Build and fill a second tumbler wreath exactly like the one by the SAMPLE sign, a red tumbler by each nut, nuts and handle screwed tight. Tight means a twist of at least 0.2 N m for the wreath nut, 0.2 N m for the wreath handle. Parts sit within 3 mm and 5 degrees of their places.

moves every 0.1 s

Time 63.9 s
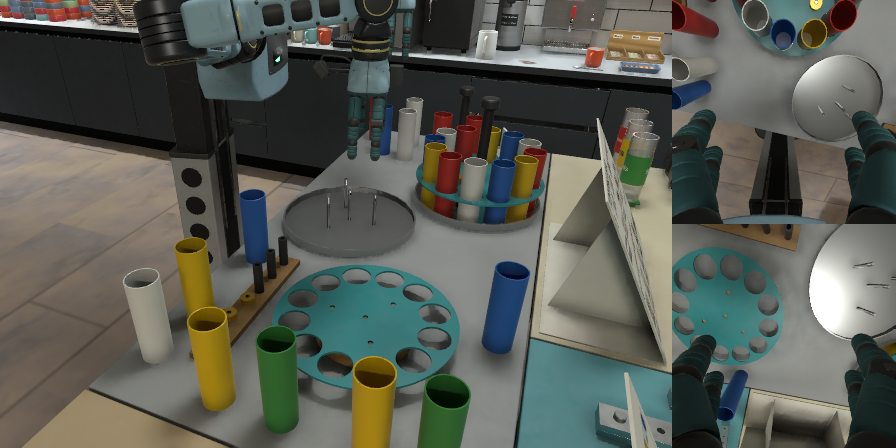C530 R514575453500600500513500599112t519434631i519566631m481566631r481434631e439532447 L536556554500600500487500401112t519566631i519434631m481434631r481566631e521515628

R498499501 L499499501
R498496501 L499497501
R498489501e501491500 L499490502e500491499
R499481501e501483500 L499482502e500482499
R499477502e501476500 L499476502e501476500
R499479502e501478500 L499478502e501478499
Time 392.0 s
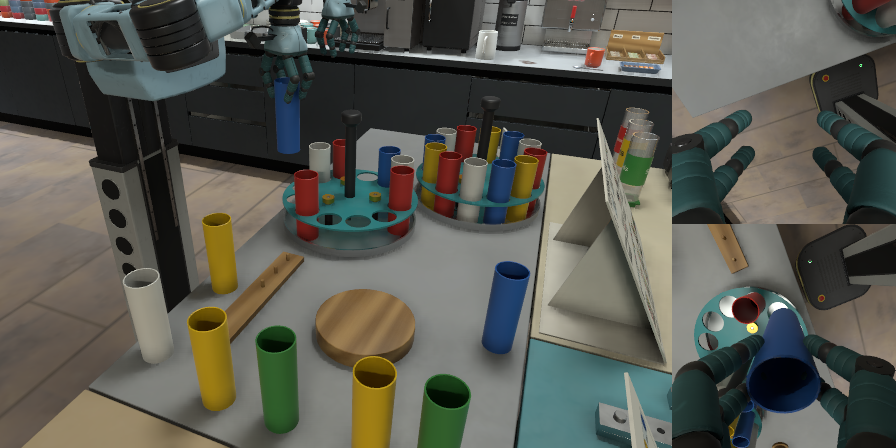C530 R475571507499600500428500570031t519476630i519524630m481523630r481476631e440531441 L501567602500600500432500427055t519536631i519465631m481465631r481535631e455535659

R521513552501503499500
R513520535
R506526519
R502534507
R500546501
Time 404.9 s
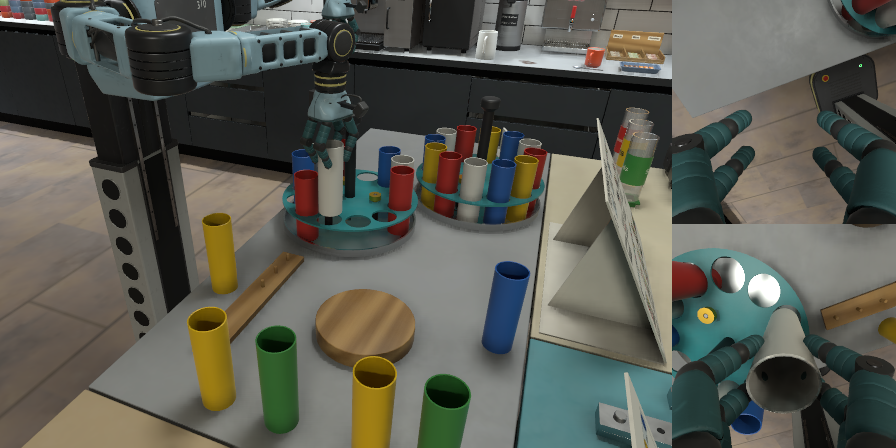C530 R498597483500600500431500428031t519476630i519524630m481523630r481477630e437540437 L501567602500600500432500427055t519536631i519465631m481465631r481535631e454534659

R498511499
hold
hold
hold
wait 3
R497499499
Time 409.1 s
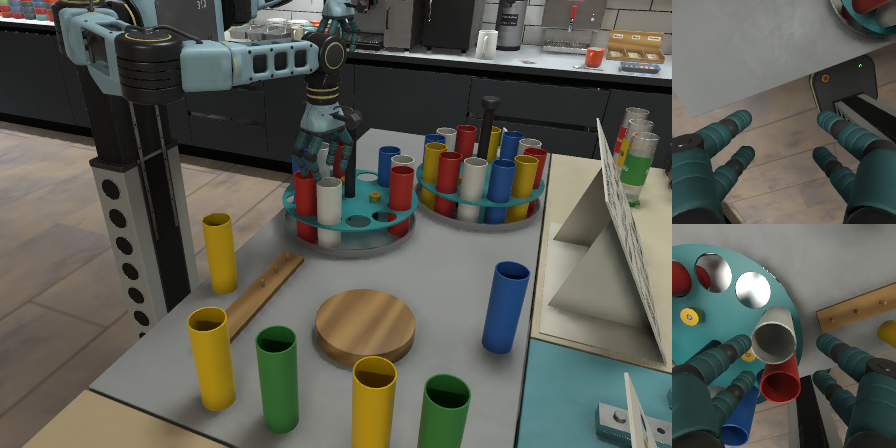C530 R493600479501600500431500427054t519465630i519535631m481535631r481465631e433542434 L501567602500600500432500427055t519536631i519465631m481465631r481535631e454534659

R443484460500497501500
R437496456e436494464
R436503456e431495469
R436507456500501501500
R436508456500502501500
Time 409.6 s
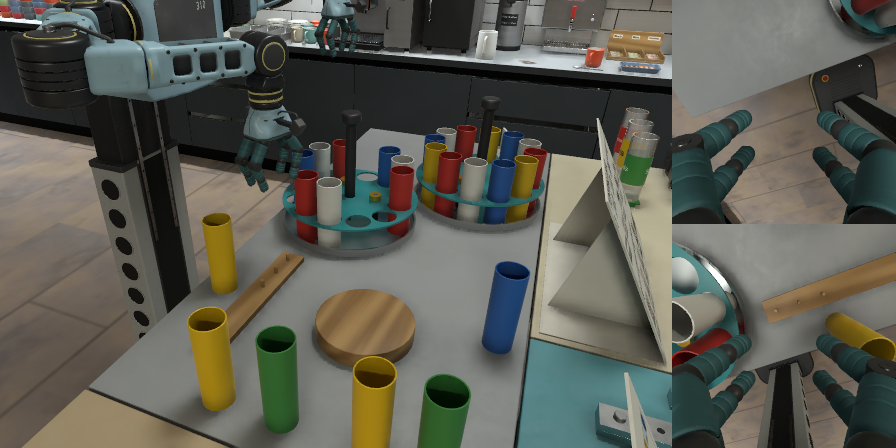C530 R469598461501600500433501426054t519465630i519535631m481535631r481465631e408539419 L500567602500600500432500427055t519536631i519465631m481465631r481535631e454535659

R439510458500503501500
R444510462500504502500
R454509469500504502500
R464508476500504502500
R476505484500503501500
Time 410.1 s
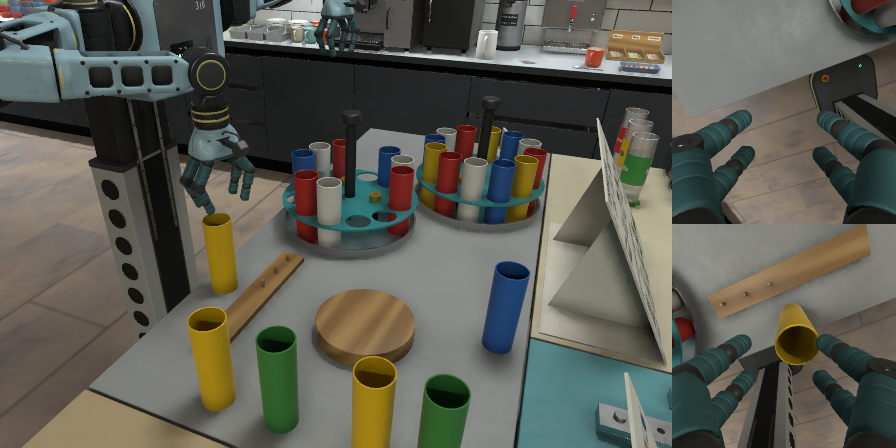C530 R449602447501600500429501430054t519465630i519535631m481535631r481465631e381540416 L500566602500600500432500427055t519536631i519465631m481465631r481535631e455535659

R486503491
hold
hold
hold
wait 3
R500500501
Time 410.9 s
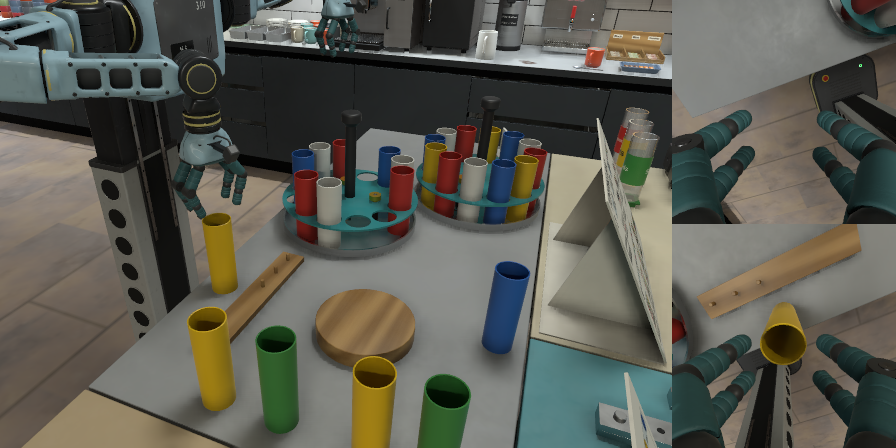C530 R447602445500600500428500430054t519465630i519535631m481535631r481465631e376539417 L500567602500600500432500427055t519536631i519465631m481465631r481535631e455535659

hold
hold
hold
R499510500
R499520500
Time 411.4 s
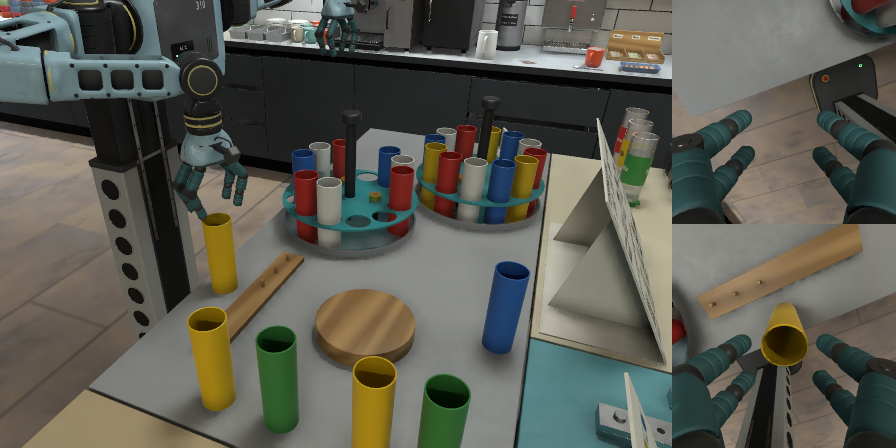C530 R447604445500600500428500430054t519465630i519535631m481535631r481465631e377540417 L500567602500600500432500427055t519536631i519465631m481465631r481535631e455535659

R499523500
R499521500
R499522500
R498525501
R499524500
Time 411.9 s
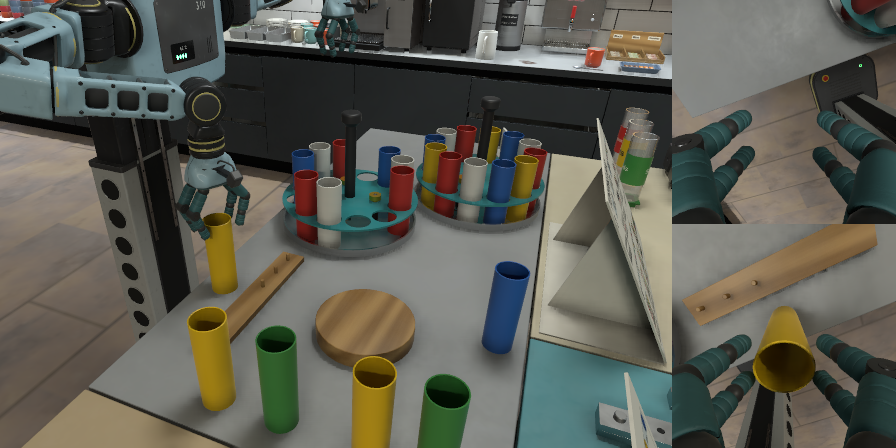C530 R447614445500600500428500431054t519465630i519535631m481535631r481465631e378542417 L500567602500600500432500427055t519536631i519465631m481465631r481535631e455535659

R499519500
R499511500
hold
hold
hold
Rt500506500i500494500m500494500r500506500
